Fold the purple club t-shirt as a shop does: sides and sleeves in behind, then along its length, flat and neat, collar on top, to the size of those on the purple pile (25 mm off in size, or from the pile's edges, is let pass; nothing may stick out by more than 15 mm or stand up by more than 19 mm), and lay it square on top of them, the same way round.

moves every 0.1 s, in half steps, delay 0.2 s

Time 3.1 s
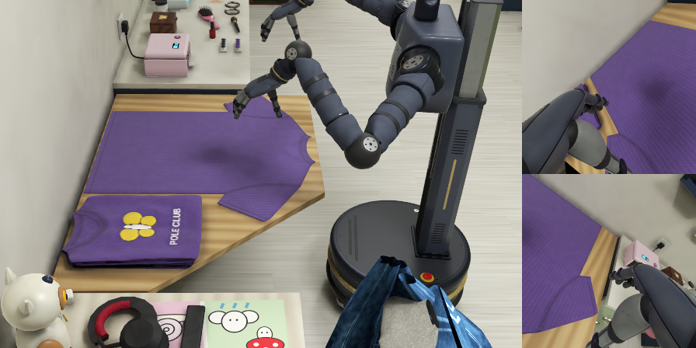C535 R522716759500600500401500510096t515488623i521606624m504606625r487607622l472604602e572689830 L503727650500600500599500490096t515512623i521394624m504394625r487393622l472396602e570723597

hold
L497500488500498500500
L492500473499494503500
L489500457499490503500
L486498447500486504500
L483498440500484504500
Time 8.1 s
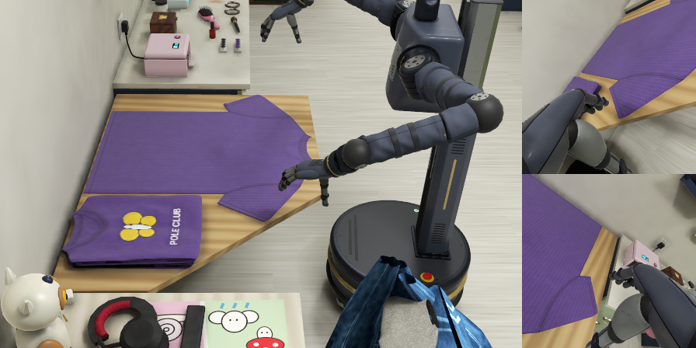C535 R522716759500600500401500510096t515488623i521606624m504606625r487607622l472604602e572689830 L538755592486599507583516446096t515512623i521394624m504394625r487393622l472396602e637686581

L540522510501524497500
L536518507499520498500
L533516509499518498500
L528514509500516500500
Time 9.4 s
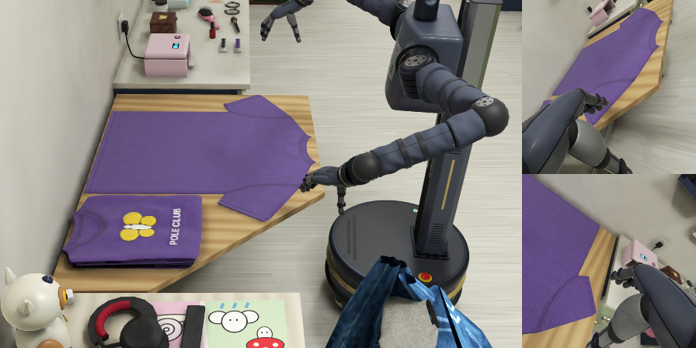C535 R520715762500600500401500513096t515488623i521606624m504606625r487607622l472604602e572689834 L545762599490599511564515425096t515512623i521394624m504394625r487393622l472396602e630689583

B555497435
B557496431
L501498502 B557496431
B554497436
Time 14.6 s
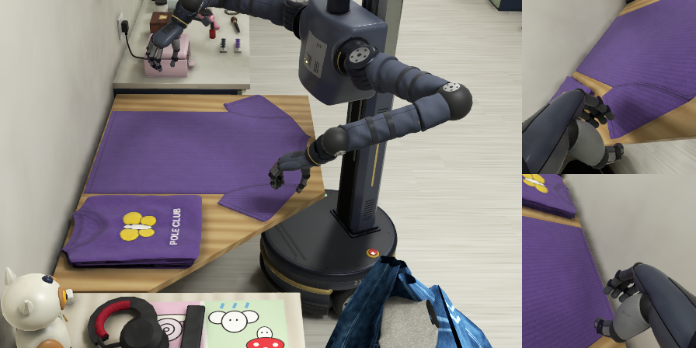C535 R424729728489599502430493429028t516527623i521568624m504572625r488574622l472576609e467702821 L522758610490599502588510454028t516473623i521432624m504428625r488425622l473424609e621692603

R454540524502474508500 L452496562497508499500
R454540524502474508500 L453496566499508498500
R455542521502474508500e506508508 L455496569499508498500
R456542518503476507500 L458498570496510497500t500500501
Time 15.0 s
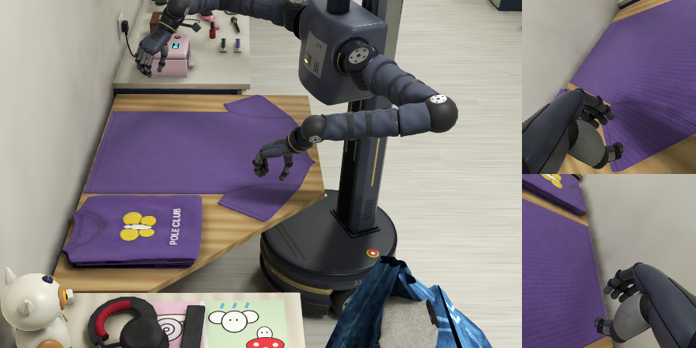C535 R414737733483598501445491417038t515521624i521573625m504573626r488574622l472576609e469705824 L512758623492600501585508449038t515479624i521427625m504427626r488426622l473424609e611700597

R457542518504476509500 L461500573496512497500
R461544516504476509500 L463500577499514498500
R461546516505478506500 L465498580501516497500
R463546515505480506500 L465498585499518498500
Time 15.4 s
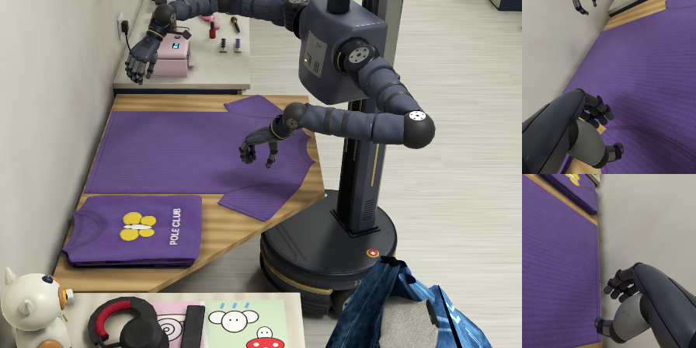C535 R404746738477597500462491408038t515520624i521573625m504573626r488574622l472576609e469708824 L503757639494600500581505442038t515480625i521427625m504427626r488426622l473424609e595709593

R466546512505480506500 L465500587499518498500e405536500
R468548513505482506500 L466500589499518498500e400532507
R470546512505482506500 L467500590499518498500e397532515
R471546509505484506500 L469500594501518497500e396528522
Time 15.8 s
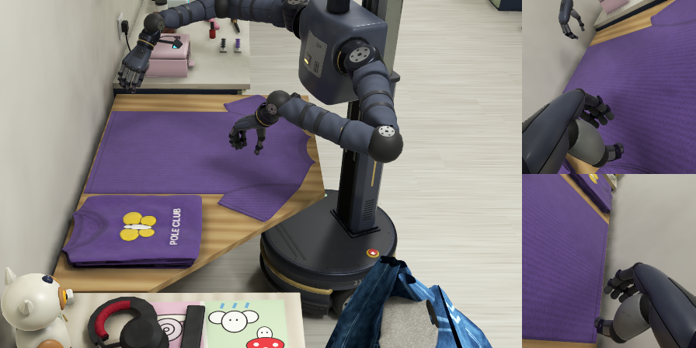C535 R396756740473596500477494403038t515520624i521573625m504573626r488574622l472576609e467712820 L495757657496600500573503432038t515479625i521427625m504427626r488426622l473424609e574718593

R475542507504484505500 L471500595501518497500
R478540506504484505500 L476500595499518498500
R480538505504486505500 L480500595499518498500
R483536506504488505500 L487498594501516497500
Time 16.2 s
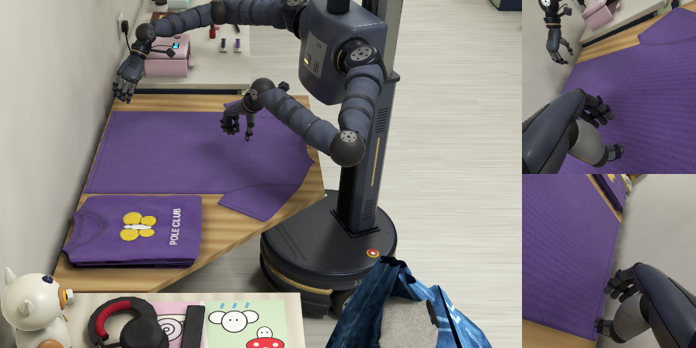C535 R390766742469595500490496401038t515520624i521573625m504573626r488574622l472576609e465717816 L489757678498600500563501422038t515479625i521427625m504427626r488426622l473424609e551723600

R485532505504490503500 L490498593501516497500
R486528504504492503500 L494500591500518500500
R490522502504492503500 L500502590500518500500
R495512503 L504504589500516500500
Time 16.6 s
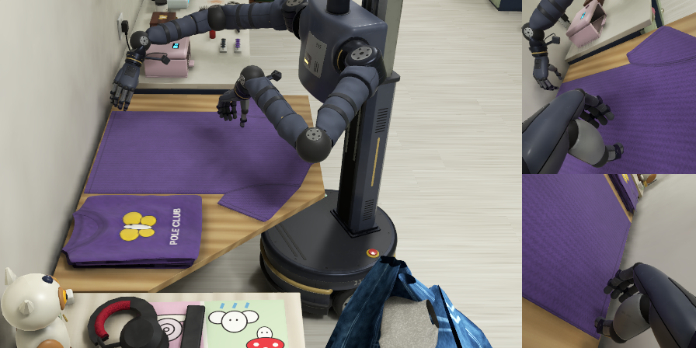C535 R386774744467594499499499400038t515520624i521573625m504573626r488574622l472576609e464720811 L486757699500600500552500415038t515479625i521427625m504427626r488426622l473424609e533727611

L508504589500516500500
R500500500 L510506588501516502500
L512508587501516502500
L515510584502516499500
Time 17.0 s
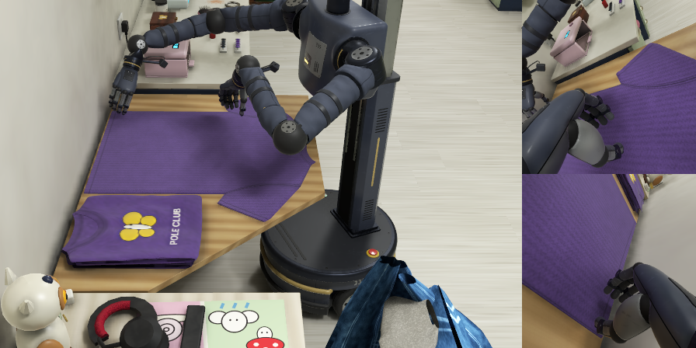C535 R385776744466594500502500400038t515520624i521573625m504573626r488574622l472576609e464721810 L487758718500600499541499409038t515479625i521427625m504427626r488426622l473424609e520729624

L516510581502516499500
L515512579501514502500
L516512576501514502500
L516512572500514500500e473500561
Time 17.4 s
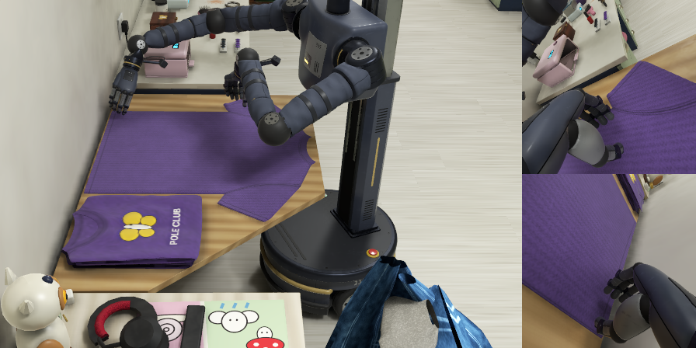C535 R385776744466594500502500400038t515520624i521573625m504573626r488574622l472576609e464721810 L490760736500600500530500405038t515479625i521427625m504427626r488426622l473424609e511731639

L516512568500514500500e476496558
L516514563500512500500e474480549
L514516559503512501500e478478548
L513516556503510501500
